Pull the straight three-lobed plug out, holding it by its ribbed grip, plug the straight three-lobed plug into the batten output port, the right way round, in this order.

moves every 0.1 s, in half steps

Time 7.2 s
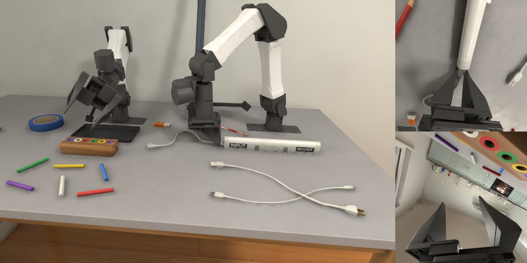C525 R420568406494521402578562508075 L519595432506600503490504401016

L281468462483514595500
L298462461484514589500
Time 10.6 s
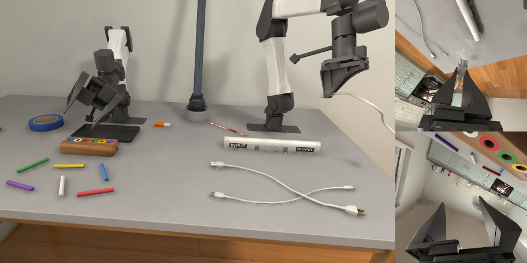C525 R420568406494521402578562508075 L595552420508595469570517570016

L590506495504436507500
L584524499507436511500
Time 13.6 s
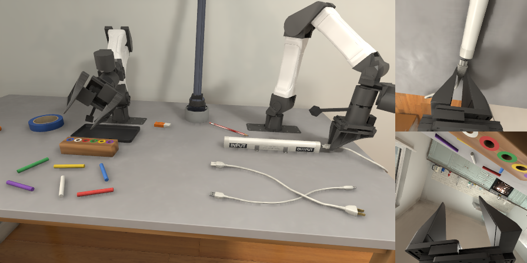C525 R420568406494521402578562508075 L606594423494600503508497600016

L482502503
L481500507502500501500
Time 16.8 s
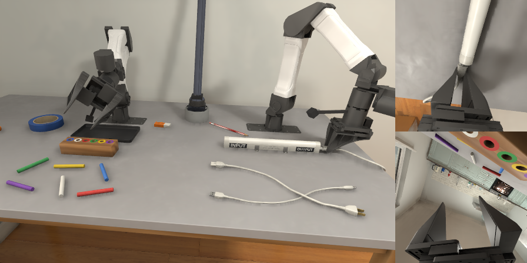C525 R420568406494521402578562508075 L604596423491600503507497600016

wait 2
L480494511505500511500
L502498508504500501500
L505498505502500499500
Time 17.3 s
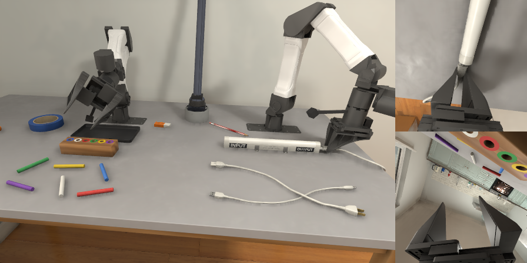C525 R420568406494521402578562508075 L604596423492600504507497600016

L497498503
L485498504501500504500
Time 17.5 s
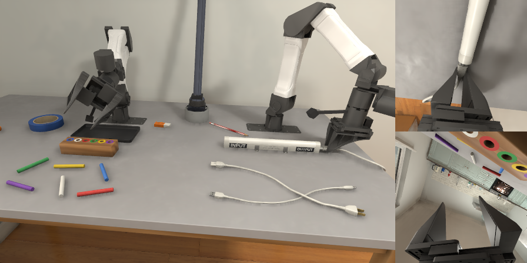C525 R420568406494521402578562508075 L605596424493600504507496600016

L480498509502500508500
L480502511504500509500
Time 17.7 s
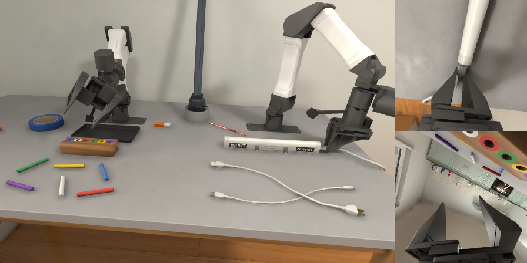C525 R420568406494521402578562508075 L604596424492600505507496600016

L478504512
L478504512506500509500
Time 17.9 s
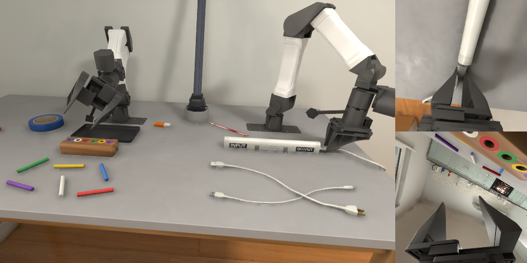C525 R420568406494521402578562508075 L604596424492600505507496600016

hold
hold
L480500509504502514500
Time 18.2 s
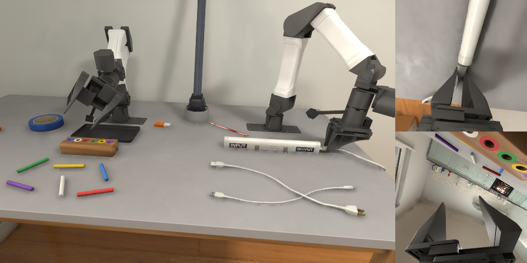C525 R420568406494521402578562508075 L604596424492600505507496600016

L479498507502502514500
L480498503
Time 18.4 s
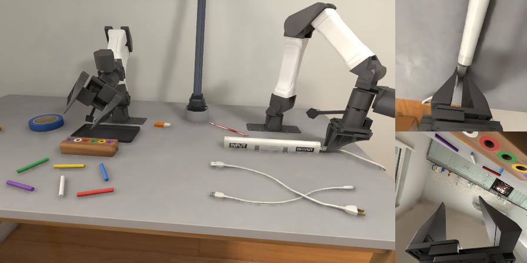C525 R420568406494521402578562508075 L604596424491600504508496600016

L480498501
L479498506501500510500
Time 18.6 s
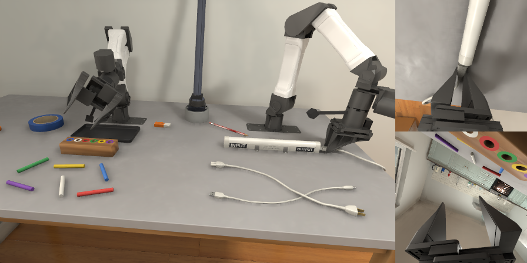C525 R420568406494521402578562508075 L604596423491599504508496600016

L480496509
L479498507
L478498504
L479498507
L478498510
L479500507
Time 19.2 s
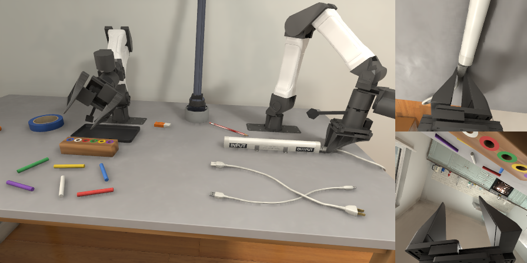C525 R420568406494521402578562508075 L604596423491599504507497600016

L478502504
L479500507
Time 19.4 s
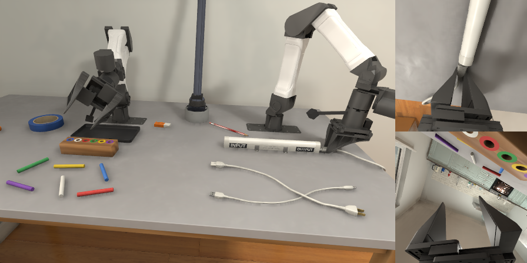C525 R420568406494521402578562508075 L604597423491600504508497600016

L478500512
L479502507
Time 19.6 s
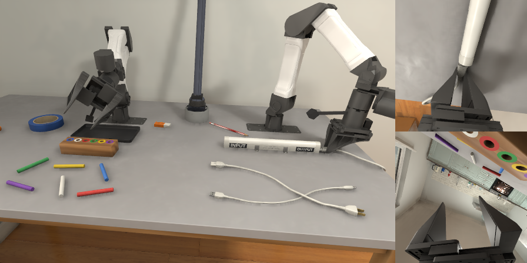C525 R420568406494521402578562508075 L604597423491600504507497600016

L478502504
L479502507
L476500512
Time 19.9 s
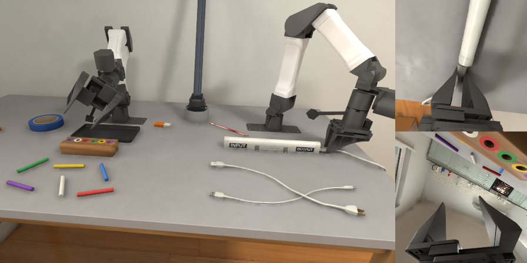C525 R420568406494521402578562508075 L604597423491600504508497600016

L463494516504500515500
L452486514506500521500
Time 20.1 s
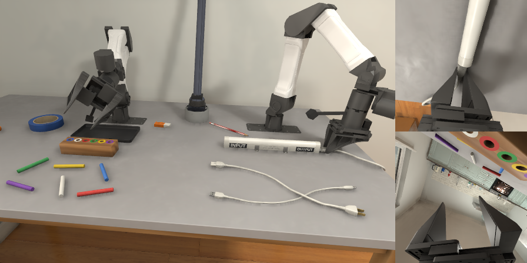C525 R420568406494521402578562508075 L603597424490599504508497600016

L452484514
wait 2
L431480528512500532500
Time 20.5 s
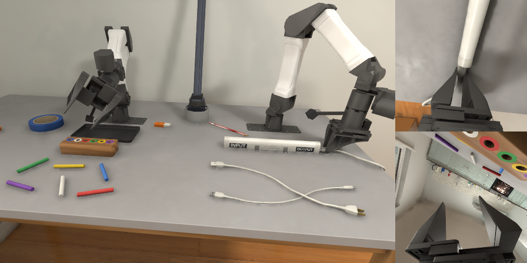C525 R420568406494521402578562508075 L603597424490599504508497600016

L405474541517500543500
L374460555524498560500
L341446570530496577500
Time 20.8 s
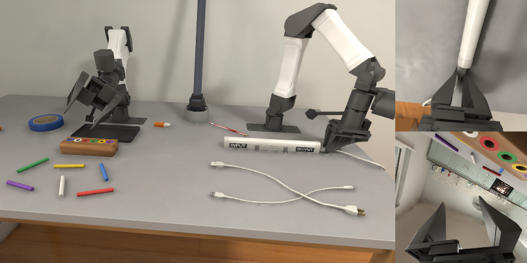C525 R420568406494521402578562508075 L602597424489599504508497600016

L315430583538496589500
L293416595543494601500
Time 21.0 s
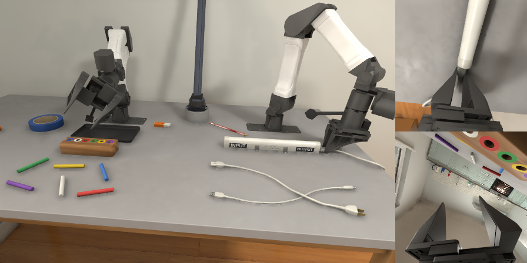C525 R420568406494521402578562508075 L601597423488599504508497600016

L277402603547490610500
L268392608553488616500
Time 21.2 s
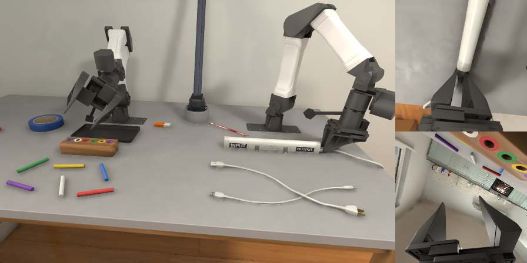C525 R420568406494521402578562508075 L599597424487599504508497600016

L273388606553488616500
hold
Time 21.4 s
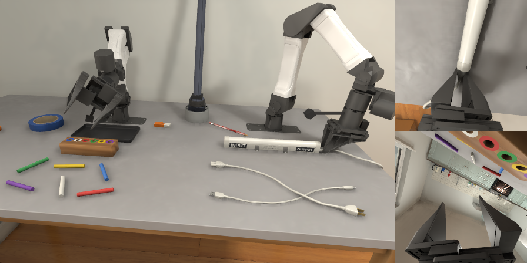C525 R420568406494521402578562508075 L599597424486599504508497600016

hold
L281392604552490613500
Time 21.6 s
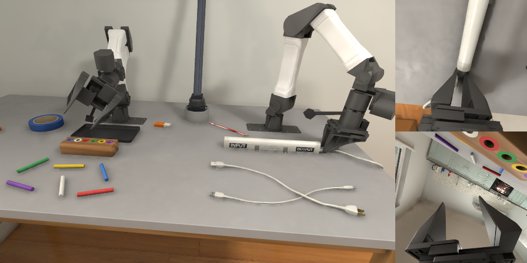C525 R420568406494521402578562508075 L599597424486599504508497600016

L309412593544494596500
L343436578535496578500
L378458563528498559500
L415474545518500539500
L457484526509500518500
L495494505500500500500
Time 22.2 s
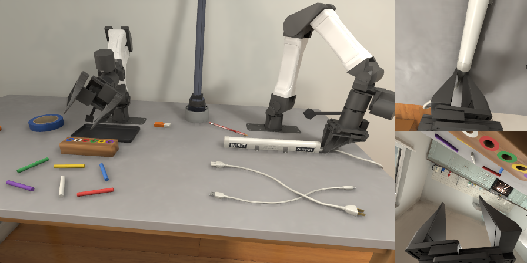C525 R420568406494521402578562508075 L602597424490599505508496600016

L525498492495500487500
L546498478490498476500
L547498475490498476500
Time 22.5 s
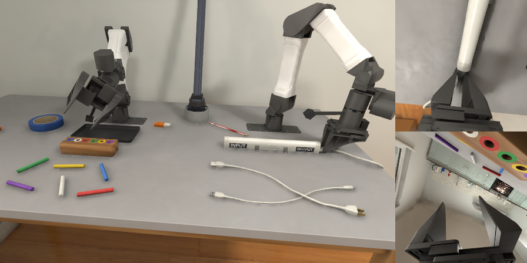C525 R420568406494521402578562508075 L602597424492600505508496600016

L542498477491498480500
L517496487493500489500
L495494497496500501500
L491494498499500502500
L494496500
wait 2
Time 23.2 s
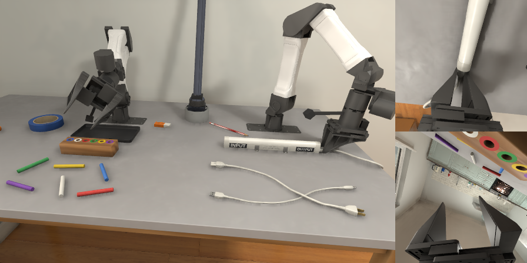C525 R420568406494521402578562508075 L602597424491599505508496600016

L494496502499500502521
hold
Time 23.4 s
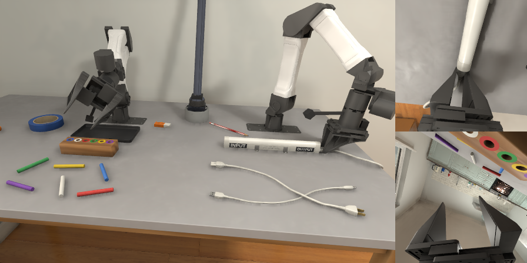C525 R420568406494521402578562508075 L601597424490599504508496600029

L494496500
hold
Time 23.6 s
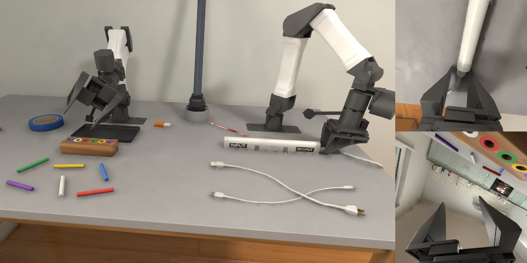C525 R420568406494521402578562508075 L601597424490599504508496600037

L498484501498500501508
L502466499
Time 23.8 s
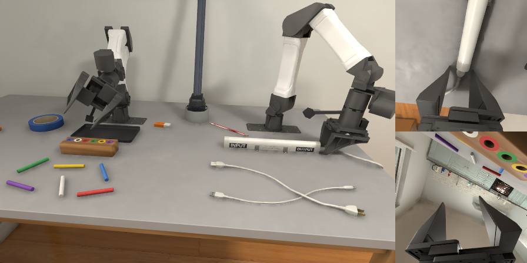C525 R420568406494521402578562508075 L601596424490599505508496600045

L509444496493502496507
L515430494487500489500
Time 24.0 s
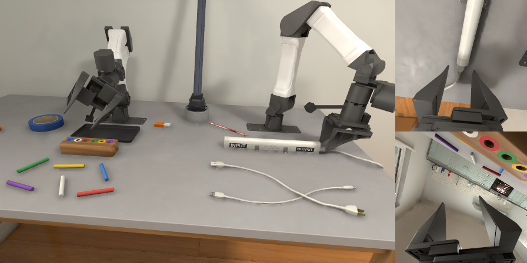C525 R420568406494521402578562508075 L602590424492600503508498600052

L514428496481500482508
L512442497476500477500
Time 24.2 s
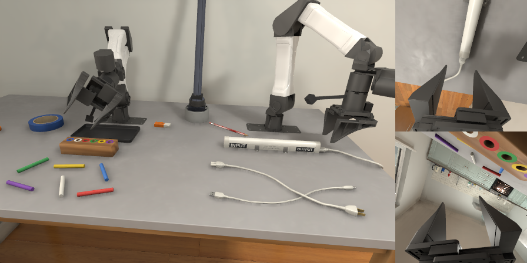C525 R420568406494521402578562508075 L603584424498600496508504600060

L508452498473500476500
L503456497472500478500
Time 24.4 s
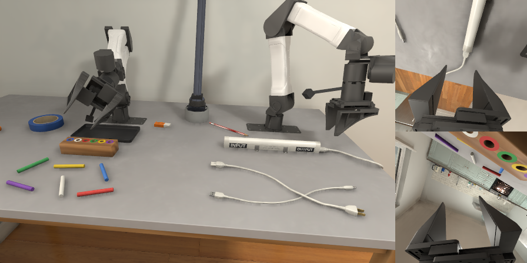C525 R420568406494521402578562508075 L604579423507599486508513599060

L501462498474500480500
L501470498478500485500
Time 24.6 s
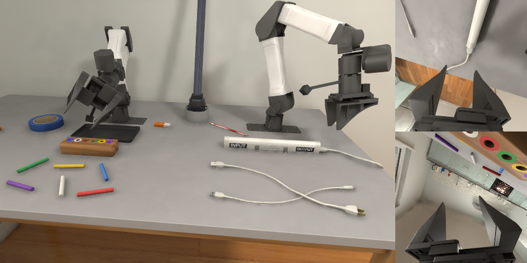C525 R420568406494521402578562508075 L605575422514596478509521597060

L500482500485500489500
L500492500
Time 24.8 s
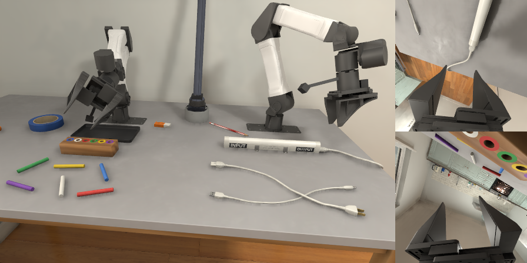C525 R420568406494521402578562508075 L605574422517595474510524597060

hold
hold
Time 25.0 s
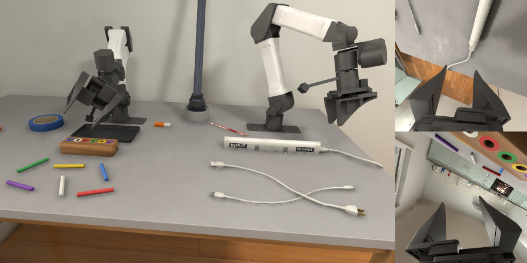C525 R420568406494521402578562508075 L605574422517595474510525596060

hold
hold
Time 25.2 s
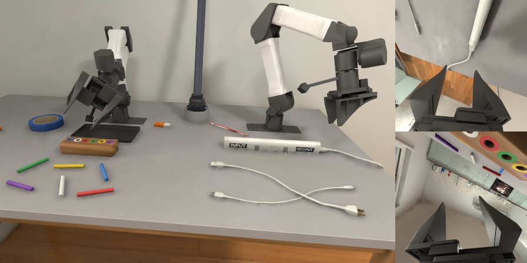C525 R420568406494521402578562508075 L605574422517595474510525596060

hold
hold
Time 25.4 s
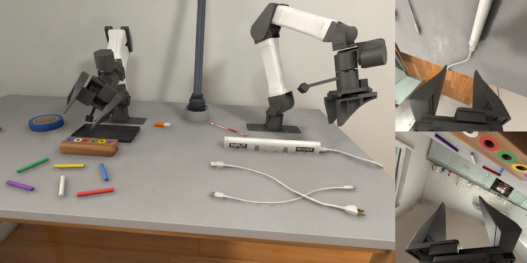C525 R420568406494521402578562508075 L605574422517595474510525596060

hold
hold
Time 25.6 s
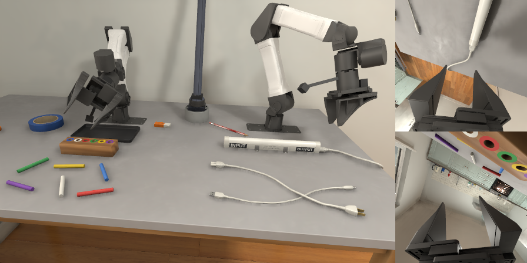C525 R420568406494521402578562508075 L605574422517595474510525596060

done
